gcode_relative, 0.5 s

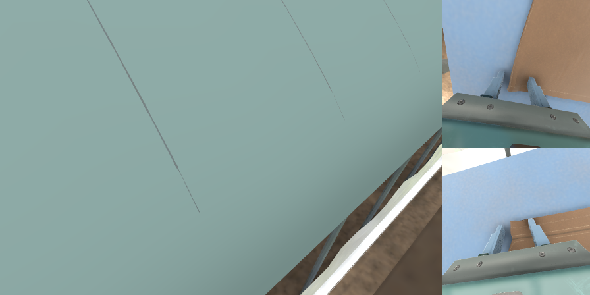R 740 -93 18, 60 -16 -78, -25 -97 0, 50. L 356 125 14, 2 0 -100, -26 -97 0, 49. Base. Camera 974 -1456 1065, -43 62 -66, 81 58 2

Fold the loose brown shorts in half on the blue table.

T1 G91 G1 X-1.9 Y-6.1 Z0.0 A0.2 B0.1 C-0.1 S43.2
T2 G91 G1 X-1.9 Y-5.9 Z0.0 A-0.2 B0.1 C-0.1 S40.7
